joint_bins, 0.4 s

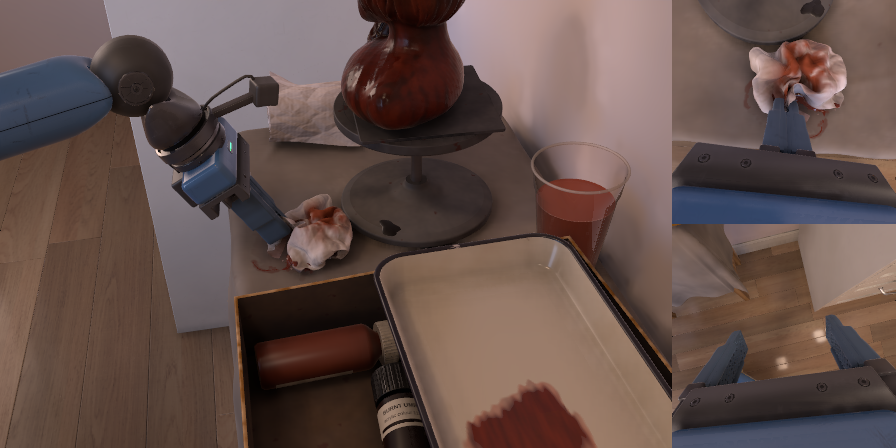R joints -22 17 101 4 -89 161, 582 5 146, 42 25 -87, 65 -76 10, 94. L joints 56 12 85 6 -67 164, 404 650 19, 37 36 -86, 65 -76 -4, 3. Torso joints 652. Camera 902 124 540, -50 64 -59, 81 59 -5

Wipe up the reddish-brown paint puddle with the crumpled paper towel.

128 128 128 128 128 128 255 129 139 113 129 132 129 16 128
